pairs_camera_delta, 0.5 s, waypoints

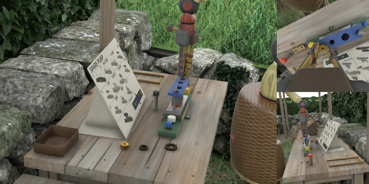R 185 -87 1907, -5 92 38, -57 29 -77, 28. Base. Camera 804, 5 -93 -38

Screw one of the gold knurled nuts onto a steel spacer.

position x=+0 y=+1 z=+0 rotation rx=-2.1 ry=+36.3 rz=+15.0 grip=-28 | base forward=+0 left=+0 turn_left=+0.0
